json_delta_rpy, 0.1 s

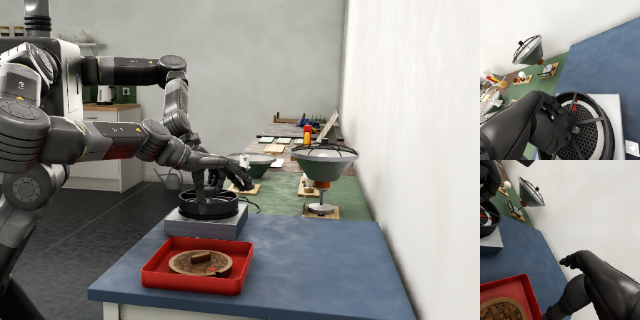R 446 -271 177, 42 -5 -91, 86 34 38, 96, tips 15 -12 123, 21 101 126, 4 106 126, -12 107 122, -28 104 102. L 440 30 119, 0 1 -100, -93 -37 0, 33, tips 15 -23 124, 22 -69 125, 4 -72 125, -13 -66 121, -28 -68 109. Base. Camera 316 -1291 461, 16 97 -19, 99 -16 2

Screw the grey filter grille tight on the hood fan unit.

{"left": {"position": {"x": -0.6, "y": 0.2, "z": -0.1}, "rotation": {"roll": -0.1, "pitch": 0.1, "yaw": -4.1}, "grip": 0.19}}
